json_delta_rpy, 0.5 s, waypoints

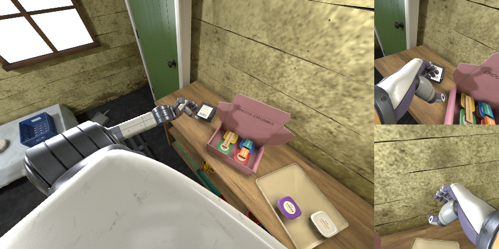R 462 -459 383, 75 33 -57, 60 -69 40, 49, tips 15 15 124, 21 78 126, 4 79 125, -12 78 122, -28 79 109. L 508 262 236, 49 -62 -61, -78 -62 0, 57, tips 15 -7 124, 21 -80 126, 4 -78 125, -12 -79 122, -27 -80 109. Base. Head 36 54. Camera 109 42 753, 47 34 -81, 58 -81 0

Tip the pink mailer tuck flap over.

{"right": {"position": {"x": 97.0, "y": 49.0, "z": -10.7}, "rotation": {"roll": -10.8, "pitch": 7.3, "yaw": 5.9}, "grip": 0.42, "thumb": {"thumb_x": 0.2, "thumb_y": 3.3, "thumb_z": -0.3}, "index": {"index_x": 0.0, "index_y": -3.6, "index_z": -0.2}, "middle": {"middle_x": 0.0, "middle_y": -3.9, "middle_z": -0.2}, "ring": {"ring_x": 0.0, "ring_y": -2.6, "ring_z": 0.0}, "little": {"little_x": 0.1, "little_y": -0.3, "little_z": -0.5}}, "left": {"position": {"x": 7.7, "y": -1.0, "z": -0.8}, "rotation": {"roll": 0.1, "pitch": 0.1, "yaw": 0.1}, "grip": 0.43, "thumb": {"thumb_x": 0.0, "thumb_y": -11.7, "thumb_z": 0.0}, "index": {"index_x": 0.0, "index_y": 6.3, "index_z": -0.1}, "middle": {"middle_x": 0.0, "middle_y": 2.6, "middle_z": 0.0}, "ring": {"ring_x": 0.0, "ring_y": 3.5, "ring_z": -0.1}, "little": {"little_x": 0.1, "little_y": 1.6, "little_z": 0.0}}, "base": {"forward": -0.1, "left": -0.6, "turn_left": 0.0}, "head": {"pan": -0.2, "tilt": 0.0}}
